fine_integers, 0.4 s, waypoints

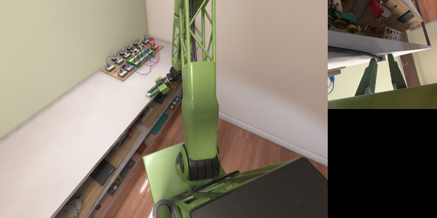R 558 84 9, -3 86 -50, -100 -3 0, 26. Base. Head -20 55. Camera 8 170 632, 53 -19 -82, -34 -94 0
55823,8354,906,-16145,15617,9288,2629,0,0,0,-3431,9668

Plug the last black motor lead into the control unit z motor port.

55837,8358,869,-16168,15621,9286,32,-5,6,0,-3415,9669
